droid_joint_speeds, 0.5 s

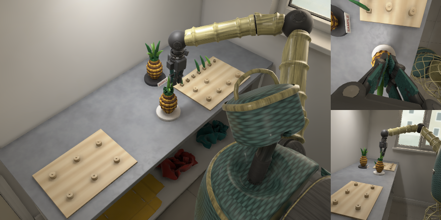R joints 139 48 42 109 -63 -73 139, 693 -294 983, 0 2 -100, -99 10 0, 4. Torso joints 532. Base. Camera -132 499 1997, 51 -45 -73, -66 -75 -1

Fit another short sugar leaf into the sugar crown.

[0.00, 0.00, 0.00, 0.00, 0.00, 0.00, 0.01, 0.86, 0.000, 0.000, 0.000, 0.000]
